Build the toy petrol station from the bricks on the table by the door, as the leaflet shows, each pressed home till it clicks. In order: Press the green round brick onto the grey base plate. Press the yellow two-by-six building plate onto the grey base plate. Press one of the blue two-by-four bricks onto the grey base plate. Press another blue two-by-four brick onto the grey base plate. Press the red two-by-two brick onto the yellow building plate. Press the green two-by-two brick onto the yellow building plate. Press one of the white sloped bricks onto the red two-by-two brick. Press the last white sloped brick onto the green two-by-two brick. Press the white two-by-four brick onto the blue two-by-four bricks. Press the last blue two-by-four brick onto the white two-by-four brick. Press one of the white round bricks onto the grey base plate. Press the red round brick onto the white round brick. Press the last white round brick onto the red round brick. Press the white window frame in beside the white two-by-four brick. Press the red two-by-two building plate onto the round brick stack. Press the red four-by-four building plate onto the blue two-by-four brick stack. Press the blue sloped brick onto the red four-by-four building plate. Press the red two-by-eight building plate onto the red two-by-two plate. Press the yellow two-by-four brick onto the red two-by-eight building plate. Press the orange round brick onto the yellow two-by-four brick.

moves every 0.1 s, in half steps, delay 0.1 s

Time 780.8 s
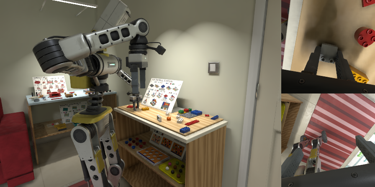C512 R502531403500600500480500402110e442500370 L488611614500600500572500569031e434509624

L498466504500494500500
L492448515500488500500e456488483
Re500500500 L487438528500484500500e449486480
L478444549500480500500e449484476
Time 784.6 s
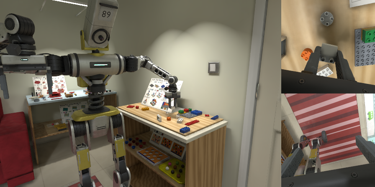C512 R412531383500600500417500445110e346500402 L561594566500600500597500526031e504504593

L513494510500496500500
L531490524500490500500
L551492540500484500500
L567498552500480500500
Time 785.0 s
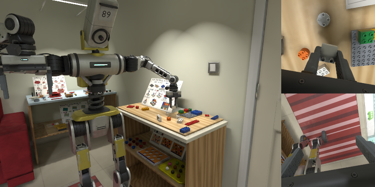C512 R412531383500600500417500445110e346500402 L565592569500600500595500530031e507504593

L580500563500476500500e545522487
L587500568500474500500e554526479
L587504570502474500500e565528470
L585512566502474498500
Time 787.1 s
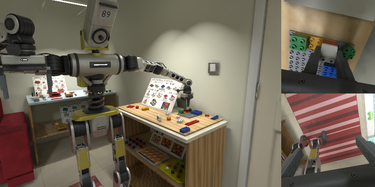C512 R411531383500600500417500445110e346500402 L595603592499600499581501559031e532517579

L498522500
L498520500
hold
hold
L498524500
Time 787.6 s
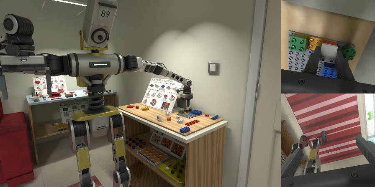C512 R411531382500600500417500445110e346500402 L595603592500600500581501559031e532518578

L498526500
hold
L498528500
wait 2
L498514500
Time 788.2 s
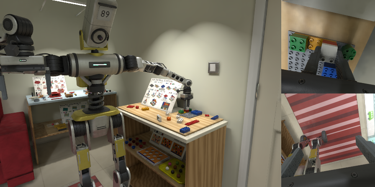C512 R411531382500600500417500445110e346500402 L595603592500600500581501559031e533518578

L498504500500500502510
L500502500
hold
L500496498
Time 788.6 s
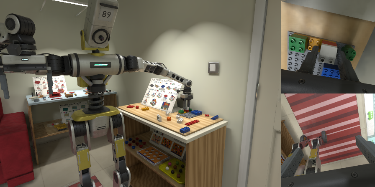C512 R412531383500600500417500445110e346500402 L595603592499600500581501559041e532518579

hold
L498488500
L498478500
L500470500
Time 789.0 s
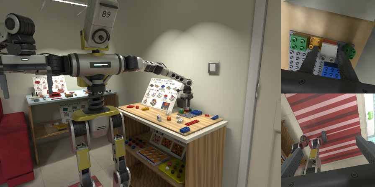C512 R412531383500600500417500445110e346500402 L595601592499600500581501559041e531516580

L500472500
L500482500
L498492502500500500473
L495500507500500498500
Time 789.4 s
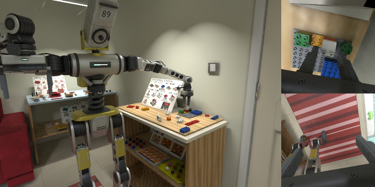C512 R412531383500600500417500445110e346500402 L595596592499600500581501559023e530514581

L491504511
L493512509
L498520504
L502522500
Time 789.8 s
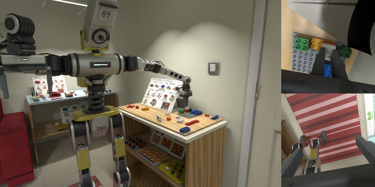C512 R412531383500600500417500445110e346500402 L594599594500600500580500559014e529515581

L500518498
L498514500
L498518500
L498520500
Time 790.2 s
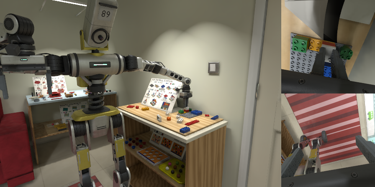C512 R411531382500600500417500445110e346500402 L594600594500600500580500559014e530516581

hold
hold
L498508500
L498498498500502502500
L495484495500510502500
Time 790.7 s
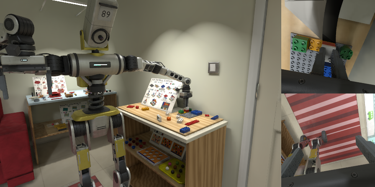C512 R412531383500600500417500445110e346500402 L594600594500600499581500559014e529515581

L492470485500522500500
L484468464502540500500
L477476440500556500540
L471486425500568500540
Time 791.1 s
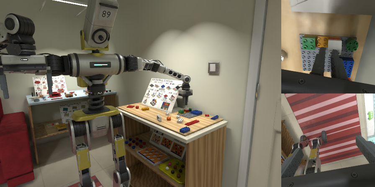C512 R412531383500600500417500445110e346500402 L590594586500600500594500535032e524511585

L466494417500574500540
L465498413500578500531
L465500413498578500500e491496505
L466500415498576500500e495496505
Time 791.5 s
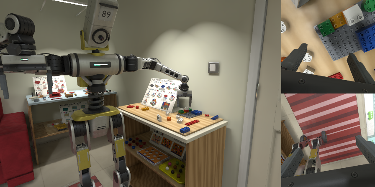C512 R412531383500600500417500445110e346499402 L583593569500600500598500479085e520508587

L465500413500576502500e504498498
L465500413500576502500
L465500413498576500500
L464500416498576500500
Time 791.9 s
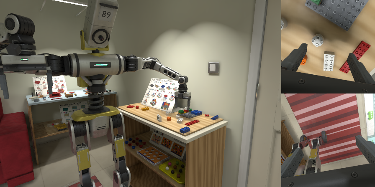C512 R412531383500600500417500445110e346500402 L576593550500600500571500429085e522507587

L465500413500576500500e525500487
L465500413500576500500e528504483
L466500415500576502500e534502478
L466500415500576502500e539500475
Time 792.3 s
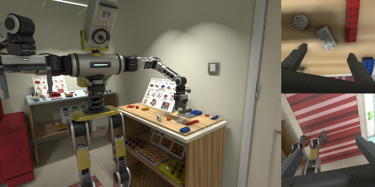C512 R412531383500600500417500445110e346500402 L568593532500600500521500402085e528507583

L466500415498576500500e543502469
L466502419498572500500e542502467
L469502427500564500500e542504463
L477504444500550500500
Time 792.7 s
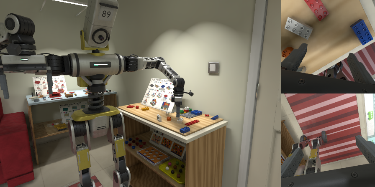C512 R412531383500600500417500445110e346500402 L561593515500600500469500405085e537507576

L486506463500534500500
L492504481500518500500
hold
hold
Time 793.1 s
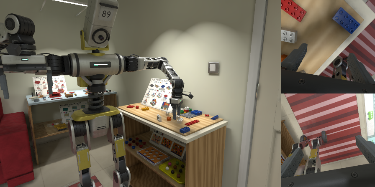C512 R412531383500600500417500445110e346500402 L558594510500600500453500412085e540507572

hold
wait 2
L502502502
hold
L500500502
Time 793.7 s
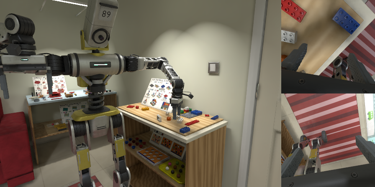C512 R412531383500600500417500445110e346500402 L559594510500600500454500411085e540507572

hold
hold
hold
B496500501
B488500503
